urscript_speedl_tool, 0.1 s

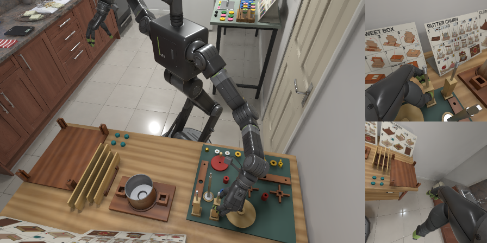R -470 604 1161, 0 100 0, -74 0 -67, 96, tips 15 -12 123, 21 106 124, 4 106 125, -13 107 122, -28 104 102. L 103 888 354, -48 87 13, 26 0 97, 20, tips 15 -28 124, 23 -63 125, 7 -63 125, -10 -41 57, -21 -40 52. Base. Camera 1042, -3 74 67, 100 4 0

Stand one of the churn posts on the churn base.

speedl(in_tool([0.000, 0.000, 0.000, 0.00, 0.00, 0.00]), a=5) # right
rq_move(0) # right
set_thumb([0.000, 0.000, 0.000]) # right
set_index([0.000, 0.000, 0.000]) # right
set_middle([0.000, 0.000, 0.000]) # right
set_ring([0.000, 0.000, 0.000]) # right
set_little([0.000, 0.000, 0.000]) # right
speedl(in_tool([0.103, -0.073, -0.143, 0.00, 0.00, 0.00]), a=5) # left
rq_move(241) # left
set_thumb([0.000, 0.000, 0.000]) # left
set_index([0.000, 0.000, 0.000]) # left
set_middle([0.000, 0.000, 0.000]) # left
set_ring([0.000, 0.000, 0.000]) # left
set_little([0.000, 0.000, 0.000]) # left
set_base([0.000, 0.000, 0.00])
